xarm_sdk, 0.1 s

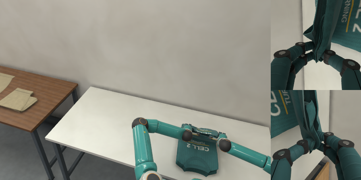R 604 -118 208, 80 -3 -60, 60 -2 80, 0, tips 0 -11 146, 12 5 147, -12 4 147. L 612 103 207, 80 -2 -60, -60 2 -80, 2, tips 0 12 145, 12 -9 146, -12 -7 148. Base. Camera -492 159 1319, 77 23 -60, 30 -95 2
right.set_servo_cartesian([604.3, -117.6, 208.0, 127.0, -0.2, 88.1])
right.set_gripper_position(0)
right.move_thumb(0.0, -11.4, 146.0)
right.move_index(11.5, 5.2, 147.0)
right.move_middle(-11.5, 4.3, 147.0)
left.set_servo_cartesian([612.5, 103.0, 206.6, -126.7, 0.1, -91.5])
left.set_gripper_position(16)
left.move_thumb(0.0, 11.7, 145.0)
left.move_index(11.5, -8.9, 146.1)
left.move_middle(-11.5, -6.6, 147.5)
base.move(0.0, 0.0, 0.0)

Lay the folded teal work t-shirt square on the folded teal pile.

right.set_servo_cartesian([601.3, -117.6, 206.0, 126.9, -0.2, 88.1])
right.move_thumb(0.0, 6.3, 137.5)
right.move_index(11.5, -7.7, 140.8)
right.move_middle(-11.5, -8.7, 140.7)
left.set_servo_cartesian([609.5, 103.0, 204.6, -126.7, 0.1, -91.6])
left.set_gripper_position(0)
left.move_thumb(0.0, -3.1, 138.7)
left.move_index(11.5, 1.3, 141.7)
left.move_middle(-11.5, 7.1, 141.0)
base.move(-0.1, -0.1, 0.0)
